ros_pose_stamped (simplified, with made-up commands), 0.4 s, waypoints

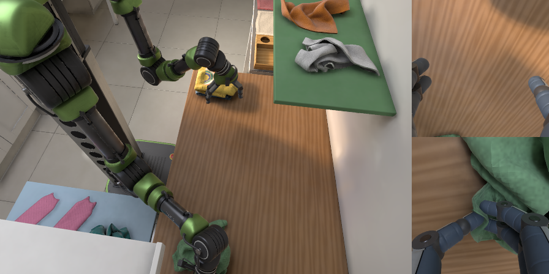R 480 -548 844, 4 1 -100, 11 99 2, 0, tips 0 -4 141, 12 8 145, -12 7 144. L 462 86 995, 2 -4 -100, 97 26 1, 119, tips 0 69 145, 12 -68 147, -12 -68 146. Base. Camera 480 -572 1766, -7 51 -86, 99 14 0
right_pose: {position: {x: 0.4799, y: -0.5478, z: 0.8440}, orientation: {x: 0.054, y: 0.998, z: 0.007, w: 0.018}}
right_gripper: {position: 0.0000}
right_thumb: {thumb_x: 0.0000, thumb_y: -0.0044, thumb_z: 0.1407}
right_index: {index_x: 0.0115, index_y: 0.0078, index_z: 0.1446}
right_middle: {middle_x: -0.0115, middle_y: 0.0071, middle_z: 0.1443}
left_pose: {position: {x: 0.4624, y: 0.0864, z: 0.9945}, orientation: {x: 0.609, y: 0.793, z: -0.012, w: 0.022}}
left_gripper: {position: 0.1193}
left_thumb: {thumb_x: 0.0000, thumb_y: 0.0686, thumb_z: 0.1454}
left_index: {index_x: 0.0115, index_y: -0.0680, index_z: 0.1466}
left_middle: {middle_x: -0.0115, middle_y: -0.0676, middle_z: 0.1465}
base: {forward: 0.0000, left: 0.0000, turn_left: 0.000}

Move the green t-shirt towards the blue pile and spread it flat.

right_pose: {position: {x: 0.5459, y: -0.4935, z: 0.9486}, orientation: {x: -0.039, y: 0.994, z: -0.040, w: 0.098}}
right_thumb: {thumb_x: 0.0000, thumb_y: 0.0085, thumb_z: 0.1337}
right_index: {index_x: 0.0115, index_y: -0.0055, index_z: 0.1383}
right_middle: {middle_x: -0.0115, middle_y: -0.0057, middle_z: 0.1381}
left_pose: {position: {x: 0.4710, y: 0.0647, z: 1.0032}, orientation: {x: 0.598, y: 0.794, z: -0.062, w: 0.089}}
left_gripper: {position: 0.1202}
left_thumb: {thumb_x: 0.0000, thumb_y: 0.0701, thumb_z: 0.1454}
left_index: {index_x: 0.0115, index_y: -0.0690, index_z: 0.1466}
left_middle: {middle_x: -0.0115, middle_y: -0.0692, middle_z: 0.1464}
base: {forward: 0.0000, left: 0.0001, turn_left: 0.000}
